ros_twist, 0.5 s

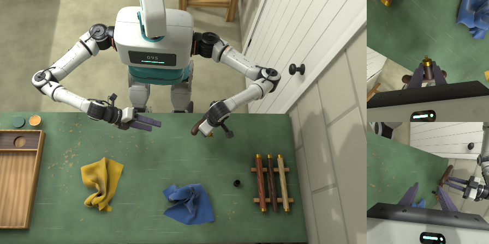R 418 26 190, -5 80 -60, -2 60 80, 62. L 417 262 167, -6 -6 -100, 75 -67 0, 29. Base. Camera 878 144 1413, -37 1 -93, -7 100 3

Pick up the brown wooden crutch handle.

right_twist: {linear: {x: 0.044, y: 0.086, z: -0.001}, angular: {x: 0.70, y: 0.03, z: 0.03}}
right_gripper: {position: 0.062}
left_twist: {linear: {x: 0.031, y: -0.049, z: 0.021}, angular: {x: 0.00, y: 0.01, z: 0.71}}
left_gripper: {position: 0.018}
cmd_vel: {linear: {x: 0.000, y: 0.000}, angular: {z: 0.000}}
